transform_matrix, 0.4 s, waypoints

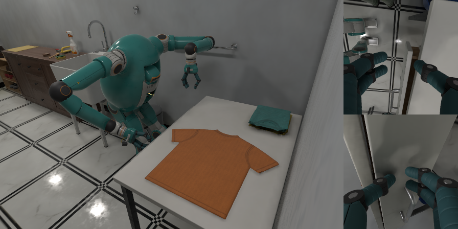R 343 -356 719, 88 26 -40, -38 -11 -92, 14, tips 0 -17 146, 12 15 146, -12 15 146. L 371 93 881, 0 -2 -100, 100 -1 0, 40, tips 0 29 145, 12 -28 146, -12 -28 147. Base. Camera 927 -1049 1408, -46 73 -50, 86 50 -6
right matrix: 0.286 -0.384 0.878 0.343 -0.958 -0.110 0.264 -0.356 -0.005 -0.917 -0.399 0.719; gripper: 0.014; thumb: 0.000 -0.017 0.146; index: 0.012 0.015 0.146; middle: -0.012 0.015 0.146
left matrix: 0.010 1.000 0.001 0.371 1.000 -0.010 -0.016 0.093 -0.016 0.002 -1.000 0.881; gripper: 0.040; thumb: 0.000 0.029 0.145; index: 0.012 -0.028 0.146; middle: -0.012 -0.028 0.147
base: 0.000 0.000 0.000

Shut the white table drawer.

right matrix: 0.285 -0.384 0.878 0.361 -0.959 -0.111 0.263 -0.356 -0.004 -0.917 -0.400 0.719; gripper: 0.016; thumb: 0.000 -0.019 0.146
left matrix: 0.010 1.000 0.001 0.371 1.000 -0.010 -0.016 0.093 -0.016 0.001 -1.000 0.881
base: 0.000 0.000 -0.001
